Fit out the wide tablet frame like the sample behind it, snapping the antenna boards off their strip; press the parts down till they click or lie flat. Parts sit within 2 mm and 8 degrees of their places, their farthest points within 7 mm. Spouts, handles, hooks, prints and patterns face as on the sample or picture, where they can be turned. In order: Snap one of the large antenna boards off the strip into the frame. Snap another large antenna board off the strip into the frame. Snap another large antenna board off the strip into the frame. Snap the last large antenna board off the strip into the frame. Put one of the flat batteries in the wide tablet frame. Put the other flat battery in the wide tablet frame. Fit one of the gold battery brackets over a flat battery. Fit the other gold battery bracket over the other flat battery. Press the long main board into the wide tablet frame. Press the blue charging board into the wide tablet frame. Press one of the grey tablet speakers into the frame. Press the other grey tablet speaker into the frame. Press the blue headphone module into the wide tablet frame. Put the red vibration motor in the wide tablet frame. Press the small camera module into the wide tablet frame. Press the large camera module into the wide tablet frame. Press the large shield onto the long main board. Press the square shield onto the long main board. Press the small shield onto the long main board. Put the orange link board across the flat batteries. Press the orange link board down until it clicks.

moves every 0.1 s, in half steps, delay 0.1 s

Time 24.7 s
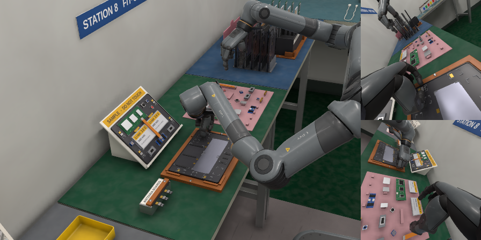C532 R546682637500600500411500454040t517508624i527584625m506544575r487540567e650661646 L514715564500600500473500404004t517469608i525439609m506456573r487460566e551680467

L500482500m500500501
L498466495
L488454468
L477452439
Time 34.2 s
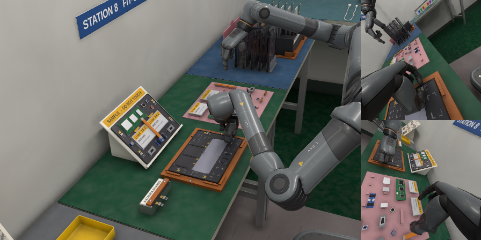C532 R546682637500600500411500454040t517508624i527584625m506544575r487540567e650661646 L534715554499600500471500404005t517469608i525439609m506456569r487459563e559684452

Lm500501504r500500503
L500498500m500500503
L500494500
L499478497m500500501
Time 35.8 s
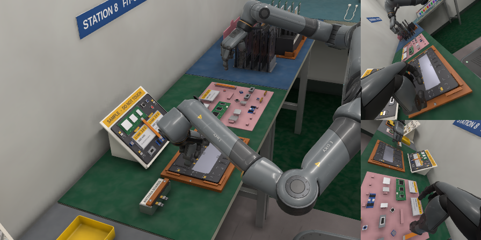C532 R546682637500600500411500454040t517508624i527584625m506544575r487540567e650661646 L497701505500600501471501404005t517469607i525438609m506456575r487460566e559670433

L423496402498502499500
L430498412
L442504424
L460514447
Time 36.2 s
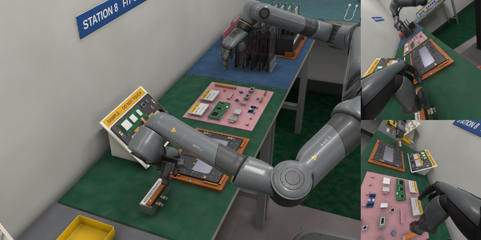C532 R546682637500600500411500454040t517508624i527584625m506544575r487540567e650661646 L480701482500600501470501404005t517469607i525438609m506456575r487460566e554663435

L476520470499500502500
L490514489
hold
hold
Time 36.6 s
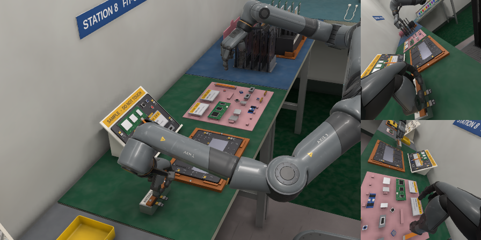C532 R546682637500600500411500454040t517508624i527584625m506544575r487540567e650661646 L477704478500600501470501405005t517469607i525438609m506456575r487460566e552662437

hold
L500510500
L500522500
L500526500
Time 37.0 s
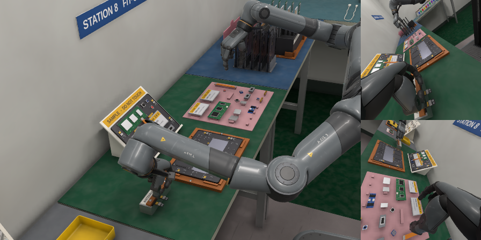C532 R546682637500600500411500454040t517508624i527584625m506544575r487540567e650661646 L477706478500600500470500405005t517469607i525438609m506456575r487460566e552663437

L500524500
L502520501
L502516501
L500510500
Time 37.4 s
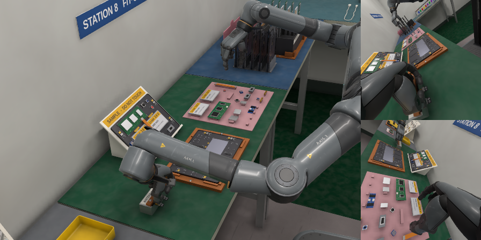C532 R546682637500600500411500454040t517508624i527584625m506544575r487540567e650661646 L477710478500600500470500405005t517469607i525438609m506456575r487460566e553664438

L500506500
L500502500
hold
Lt500498501i500503500
Lt500496501i499506500
hold
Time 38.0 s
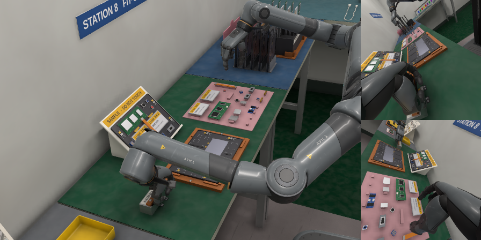C532 R546682637500600500411500454040t517508624i527584625m506544575r487540567e650661646 L477711478500600500470500405004t517468607i525439609m506456575r487460566e553665438

Lt500496500i499506499
Lt500501499i499506499
Lt501497498i500504497
Lm500500498r500500499
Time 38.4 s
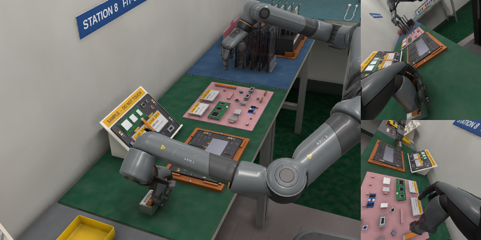C532 R546682637500600500411500454040t517508624i527584625m506544575r487540567e650661646 L477711478500600500470500405000t517467608i525445610m506456575r487460566e553665438

Lt501494498i500504497r500500498
Li500505498m500500497
Lt501494498i500506497r500500498
Lt501493497i499507496m500500498r500499498
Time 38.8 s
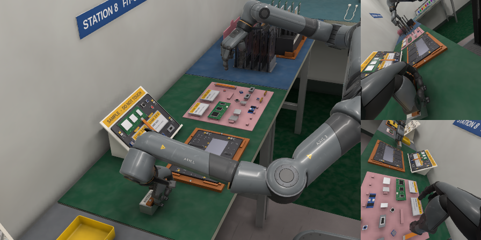C532 R546682637500600500411500454040t517508624i527584625m506544575r487540567e650661646 L477711478500600500470500405000t517466608i525444609m506456573r487460565e553665438

hold
hold
Lt501491496i499509495m500500498r500500499
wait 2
Lt502489495i499510494m500500499r500500499
hold
Lt502488494i499511493m500500499r500500498
hold
Lt502487494i499512492m500500499
hold
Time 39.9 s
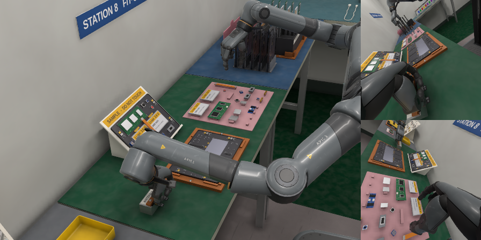C532 R546682637500600500411500454040t517508624i527584625m506544575r487540567e650661646 L477711478500600500470500404000t517466608i525445609m506456568r487459560e553665438

Lt502486493i499513491m500500499r500499499
hold
Lt503485492i499515490m500500499
hold
Lt503484492m500500499r500500499
hold
Lt503482491i499516489m500499498
hold
L500498500t503481490i498518488r500500499
L500494500
L500490500t504481488i499519486m500500499r500499499
L500486500
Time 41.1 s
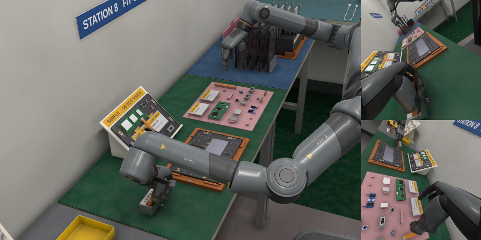C532 R546682637500600500411500454040t517508624i527584625m506544575r487540567e650661646 L477711478500600500470500404000t517466609i525445610m506455565r487458558e553665438

L500480500500500500500t504479487i499520484
L500488500
L500494500
hold
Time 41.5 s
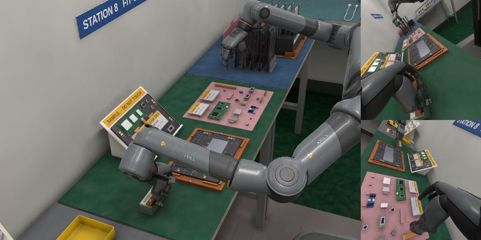C532 R546682637500600500411500454040t517508624i527584625m506544575r487540567e650661646 L477708478500600500471500404000t516466609i525445610m506455564r486457557e552664438

hold
hold
L504492511t504483490i499517488m500500499r500500499
L510484526t503486492i499514490
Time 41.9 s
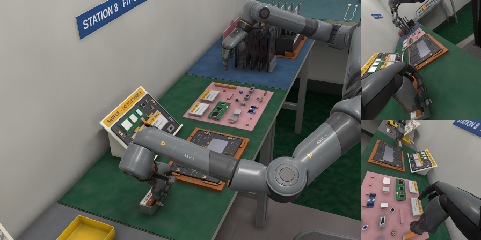C532 R546682637500600500411500454040t517508624i527584625m506544575r487540567e650661646 L477707479500600500470500404000t516466609i525445610m506455564r486457557e552664437

L520486557t503488493i499512491
L532492586t503489494i499511492
L539500605t502490495i499510493
L540506608t502491495i499509494
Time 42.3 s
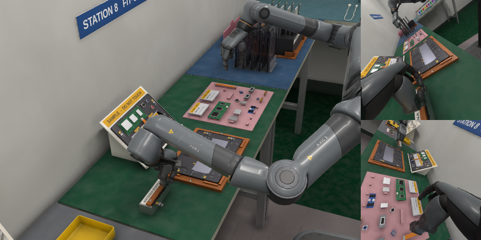C532 R546682637500600500411500454040t517508624i527584625m506544575r487540567e650661646 L482705493500600500470500404000t516466609i525445610m506455563r486457556e553666438

L536516597
L527526576t502492496i499508495
L515530544
L507530514
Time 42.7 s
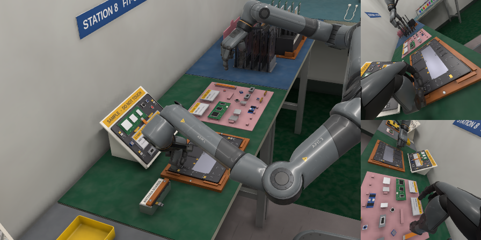C532 R546682637500600500411500454040t517508624i527584625m506544575r487540567e650661646 L489710513500600500470500405000t516466608i525445610m506455563r486457556e553672444

L502520501t502493496i499507495
hold
hold
hold
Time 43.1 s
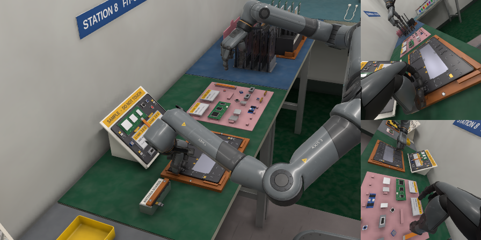C532 R546682637500600500411500454040t517508624i527584625m506544575r487540567e650661646 L490713513500600500470500405000t516467608i525445609m506455563r486457556e554673444

L499502502500498500500
L499506502500496500500
L500508500500496500500
L500508500500496500500
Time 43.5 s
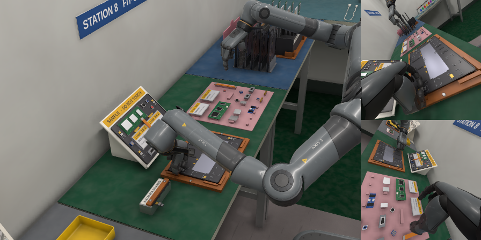C532 R546682637500600500411500454040t517508624i527584625m506544575r487540567e650661646 L490714513500600500472500404000t516467608i525445609m506455563r486457556e554674444

L502506501
L502504501500498500500
L500502500
hold
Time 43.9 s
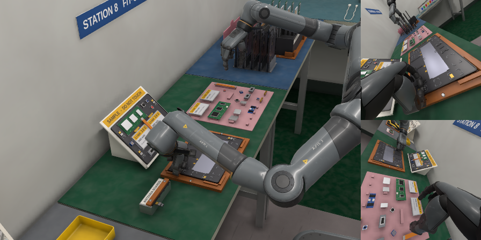C532 R546682637500600500411500454040t517508624i527584625m506544575r487540567e650661646 L490715514500600500474500403000t516467608i525445609m506455563r486457556e555674444

hold
Lt501496498i500503498
Lt500500501i500501500
Lt500501500i500499500
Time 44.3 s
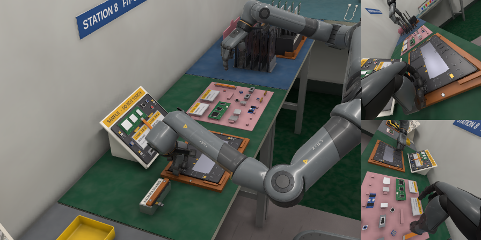C532 R546682637500600500411500454040t517508624i527584625m506544575r487540567e650661646 L490715514500600500474500403000t517467608i525445609m506455563r486457556e555674444

Lt500502500i500498500
Lt500503500i500497500
Lt500504500i500496500
Lt500505500
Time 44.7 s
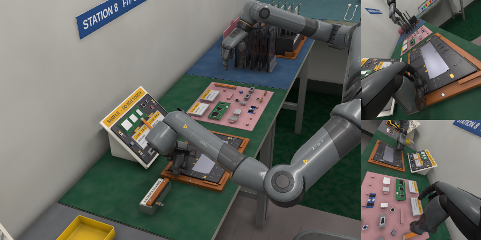C532 R546682637500600500411500454040t517508624i527584625m506544575r487540567e650661646 L490715514500600500474500403002t517468608i525443609m506455563r486457556e555674444

hold
Lt500504501
hold
hold
Lt500499500i500498500m500501511r500503510
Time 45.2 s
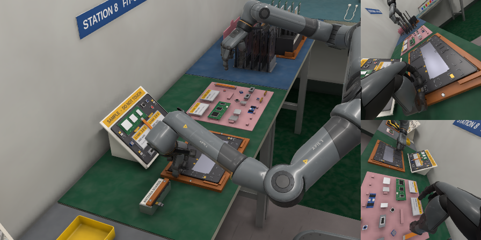C532 R546682637500600500411500454040t517508624i527584625m506544575r487540567e650661646 L490715514500600500474500403008t517473608i525441609m506455563r486457556e555674444

Lt501499499i500499499m500501512
L501498498t501497499i500502498m500501508r500502508
L501490498t501495498i500505497m500500499r500499499
L498476499t501495499r500500497
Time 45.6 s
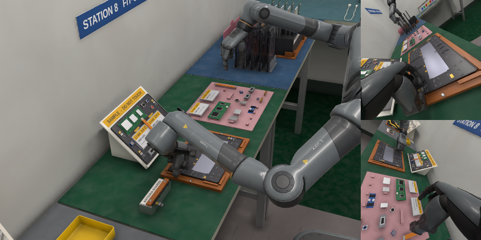C532 R546682637500600500411500454040t517508624i527584625m506544575r487540567e650661646 L490714513500600500474500403004t517470607i525442607m506457573r487460565e555674444

L494462484m500500497r500500497
L485456456500502500500t499500501i500495502m500500504r500500503
L475462429r500500504e494468475
L465472408500502500500
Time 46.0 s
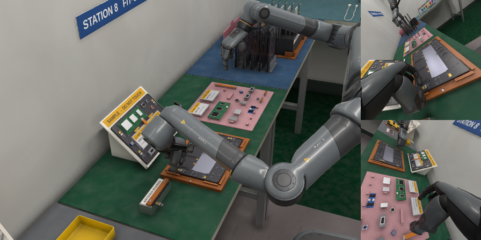C532 R546682637500600500411500454040t517508624i527584625m506544575r487540567e650661646 L487707507500600500473500404001t518467607i525442607m506457572r487460564e554671442

L461482397500502500500t500501501
L461490397500502500500
L464492405500502500500
L471494419500504500500
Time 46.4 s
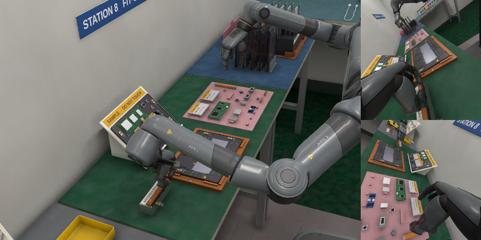C532 R546682637500600500411500454040t517508624i527584625m506544575r487540567e650661646 L478703482500600501472501404004t517469608i525439608m506457575r487460567e553663437

L476500437
L484508458
L493508477
L497504492
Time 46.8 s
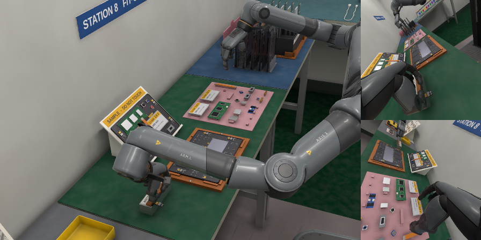C532 R546682637500600500411500454040t517508624i527584625m506544575r487540567e650661646 L475703472500600501471501404004t517469608i525439608m506457575r487460567e551661438

hold
hold
hold
L500510500
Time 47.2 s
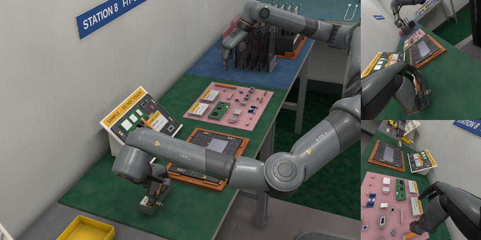C532 R546682637500600500411500454040t517508624i527584625m506544575r487540567e650661646 L474704472500600500471500404004t517469608i525439608m506457575r487460567e551661438

L500522500
L500526500
L500524500
L500520500
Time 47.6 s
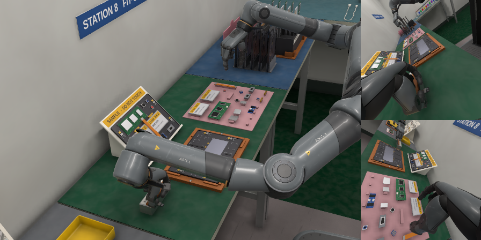C532 R546682637500600500411500454040t517508624i527584625m506544575r487540567e650661646 L474708472500600500471500404004t517469608i525439608m506457575r487460567e551662438

L500514500
L500510500
L500506500
L500504500
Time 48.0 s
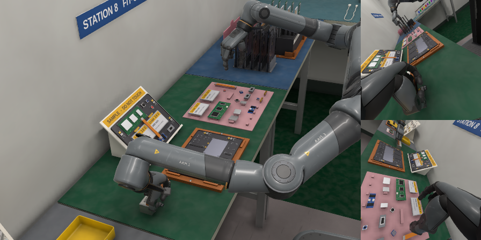C532 R546682637500600500411500454040t517508624i527584625m506544575r487540567e650661646 L474711472500600500471500404004t517469608i525439608m506457575r487460567e551663439

hold
hold
Lt500496500i500502501
Lt500494500i500504501
Li500505500
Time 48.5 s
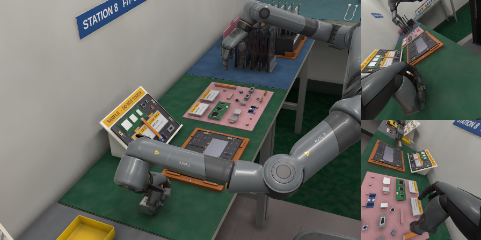C532 R546682637500600500411500454040t517508624i527584625m506544575r487540567e650661646 L474711472500600500471500404004t517468608i525439609m506457575r487460567e551663439

Lt500501500i499506500
Li499506499
Lt501497497i500504497m500500499r500500499
Lt501495497i500502497m500500498r500500498
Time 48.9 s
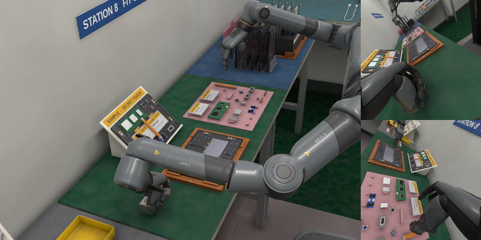C532 R546682637500600500411500454040t517508624i527584625m506544575r487540567e650661646 L474711472500600500471500404000t517467608i525444610m506457575r487460567e551663439

Lt501493498i500503498m500500497
Li500504498r500500498
Lt501493498i500506498m500500498r500499498
Li500506497m500500498r500499498
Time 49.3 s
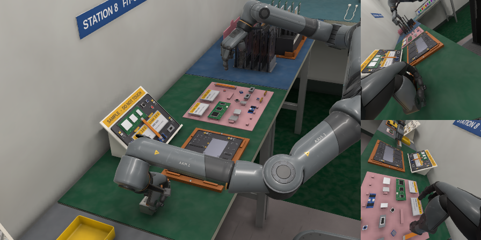C532 R546682637500600500411500454040t517508624i527584625m506544575r487540567e650661646 L474711472500600500471500404000t517466608i525443609m506457572r487460565e551663439

Lt501493497i499507496m500500498
Lt501492497m500500498r500500498
Lt501491496i499508495
hold
Lt501490495i499509494m500500499
Li499510494
Lt502489495r500500499
Lt502488494i499511493m500500499
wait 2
Lt502486493i499513492m500499499r500499499
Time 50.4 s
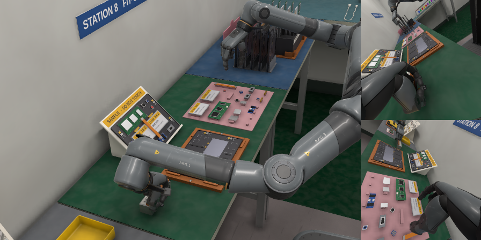C532 R546682637500600500411500454040t517508624i527584625m506544575r487540567e650661646 L474711472500600500471500404000t517465608i525443609m506456568r487459560e551663439

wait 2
Lt503485492i499514491m500500499r500500499
hold
Lt503483491i499515490m500500499
hold
Li499516489m500500499r500500499
L500500500t503482490
L500496500
L500492500t504481490i499517488m500500499r500499499
L500488500t504480489i499518487
L502484501t504479488i499519486m500500499
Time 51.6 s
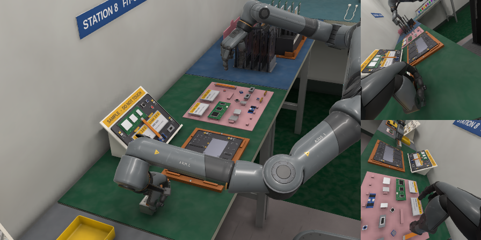C532 R546682637500600500411500454040t517508624i527584625m506544575r487540567e650661646 L474711471500600500471500404000t517465608i525444610m506456566r487458558e551663439

L502480501t504479487i498520485m500499499r500500499
L502490501
L498494499
hold
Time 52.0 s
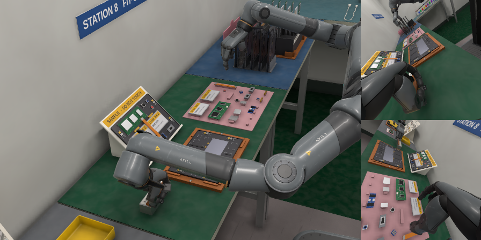C532 R546682637500600500411500454040t517508624i527584625m506544575r487540567e650661646 L474708472500600500471500404000t516465608i525443610m506455564r486458557e551662439

L501500498
hold
L502498501t504480488i499519486m500500499
L508490506t503484491i499516489
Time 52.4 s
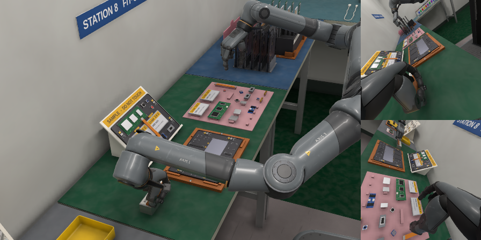C532 R546682637500600500411500454040t517508624i527584625m506544575r487540567e650661646 L474708472500600500471500404000t516465608i525443610m506455564r486458557e551662438

L519482515t503486493i499514491
L543482537t503488494i499513492
L564490557t502489494i499511493e538518460
L581498569t502490495i499510494
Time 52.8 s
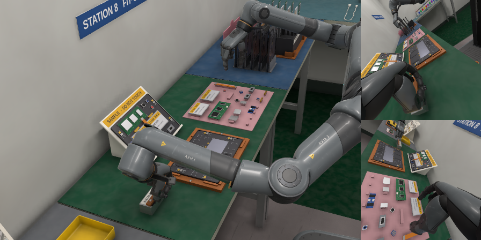C532 R546682637500600500411500454040t517508624i527584625m506544575r487540567e650661646 L481705478500600500471500404000t517465609i525444610m506455563r486458557e557665432

L587500574498500499500t502491495
L588504577
L587508576t502491496i499509495
L572516565t502492496
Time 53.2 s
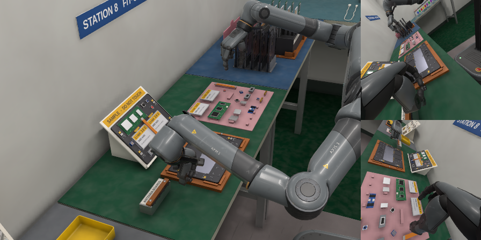C532 R546682637500600500411500454040t517508624i527584625m506544575r487540567e650661646 L497705492499600499471499404000t516465609i525444610m506455563r486458557e563668427

L555526549
L532530527i499508495
L510530511
L501518503
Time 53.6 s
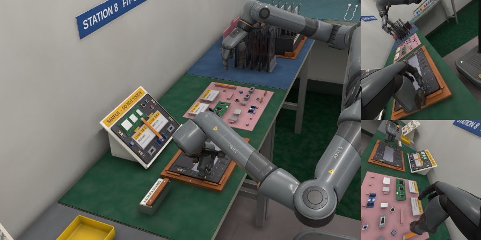C532 R546682637500600500411500454040t517508624i527584625m506544575r487540567e650661646 L510710503500600499470499404000t516465609i525444610m506455563r486458557e568673426

hold
hold
L501504498
L499510497500498500500
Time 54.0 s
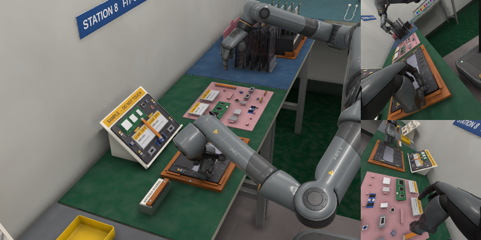C532 R546682637500600500411500454040t517508624i527584625m506544575r487540567e650661646 L510713504500600500470500404000t516465609i525444610m506455563r486458557e568674426

L500510500500496500500
L500508500500496500500
L500506500500496500500
L500506500500496500500
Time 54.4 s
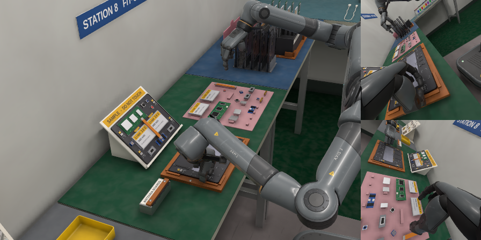C532 R546682637500600500411500454040t517508624i527584625m506544575r487540567e650661646 L510715503500600500473500404000t517465609i525444610m506455563r486458557e569674426

hold
hold
R491506491 L500502500t501496499i500504498
R481512483500502500500 L500500500t500500501i500501500
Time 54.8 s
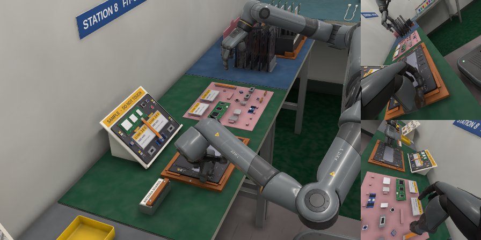C532 R546682637500600500411500454040t517508624i527584625m506544575r487540567e650661646 L510715503500600500474500403000t516465608i525444610m506455563r486458557e570674426

R467520472500518500500 Lt500501500i500499500
R452528461500536500500 Lt500502500i500498500
R441536452500550500500 Lt500503500i500497500
R431540443502558501500 L500496500t500501500i500499500
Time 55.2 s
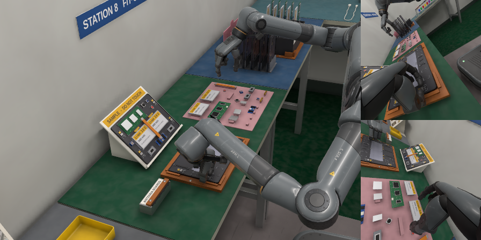C532 R536688629501600500403501476040t517508624i527584625m506544575r487540567e644665644 L510715503500600499474499403001t516466608i525442610m506455563r486458557e570674426

R427542437502560501500 L499482497500498500500t500506500i500495500m500500501
R427542437501560503500 L497466492500496500500i501494499m500501505r500501505
R430542440501560503500 L487454470500482500500t501504499m500500506r500502506
R435542445501560503500 L477450444500466500500m500500506r500502508
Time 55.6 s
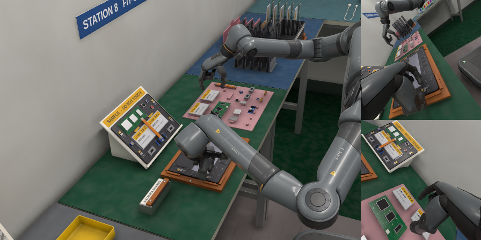C532 R522697617501600500401501515040t517508624i527584625m506544575r487540567e632672639 L509710502500600499477499403008t516471608i525437609m506455566r487458559e569673425

R443536451501558503500 L465460416500458500500m500500506
R455530458501552503500 L458474398500456500500m500501505r500500504
R469526471502534501500 L456484393501454498500m500501504
R481522483 L456488397500454500500
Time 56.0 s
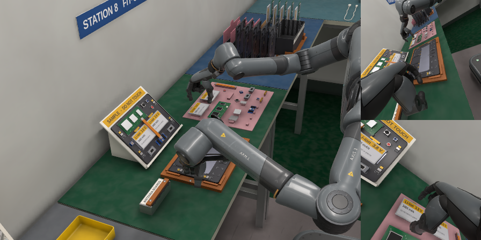C532 R510704607500600500415500553040t517508624i527584625m506544575r487540567e615678627 L501702483500600500510500400009t517472607i526436609m506456573r487460566e576668417

R494512495 L463488411500456500500
R500504500499500502500 L470490425500460500500e524484480
L478494446498474499500
L485496465497490501500
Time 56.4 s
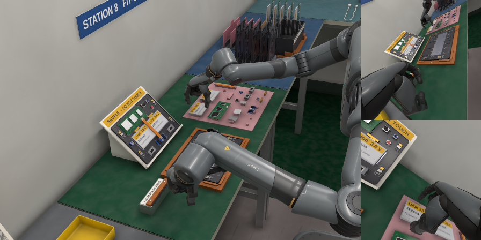C532 R509706606500600500417500555040t517508624i527584625m506544575r487540567e612680624 L494700464500600501540501408009t517472607i526436609m506456574r487460566e583665412

L491498485
L497500497500500500500
R500500500
R500500500
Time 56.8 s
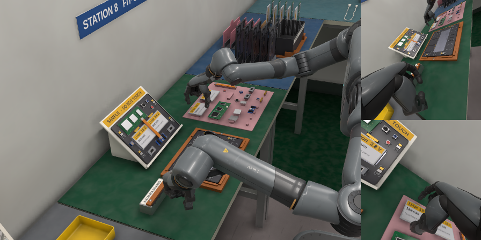C532 R509706606500600500417500555040t517508624i527584625m506544575r487540567e613680624 L492700461500600500542500409009t517472607i526436609m506456574r487460566e583664411

hold
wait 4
R499510497
R499520497 L499500502
R499524497
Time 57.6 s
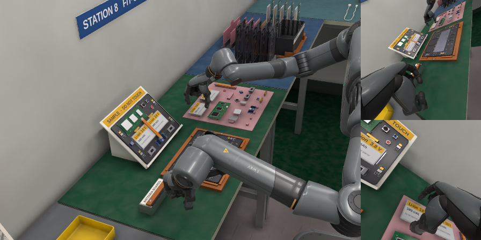C532 R509707606500600500416500555040t517508624i527584625m506544575r487540567e613680624 L492700461500600500542500409009t517472607i526436609m506456574r487460566e583664411

R499524497
R501520498
R503516499
R500510500
